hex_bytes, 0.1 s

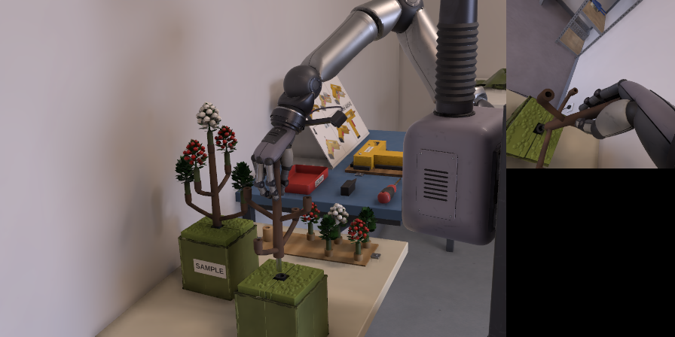R 19 391 1054, 1 100 0, -71 0 -71, 9, tips 12 27 104, 20 48 106, 5 49 105, -8 36 47. Base. Camera 705, -2 31 95, 100 6 0

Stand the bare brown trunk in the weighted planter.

7FF7FE8097FD80F81CFFF800800800800800800800800800800800800800800800
